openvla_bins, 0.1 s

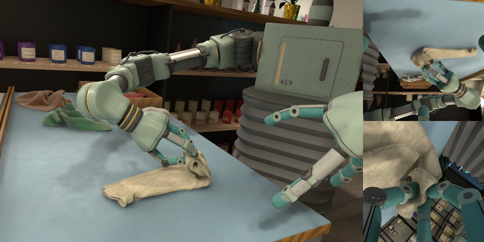R 22 79 656, 81 51 30, 57 -81 -16, 7, tips 0 -13 145, 9 6 144, -8 6 144. L 180 66 431, -42 54 73, -56 48 -68, 142, tips 0 82 147, 71 -41 147, -71 -41 147. Base. Camera 320, 10 -95 -28

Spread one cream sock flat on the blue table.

126 128 128 128 125 129 0 128 128 128 128 128 128 128 128 128 128 128 128 128 128 128 255 128 128 128 128 128 128 128 128 128 128 128 128
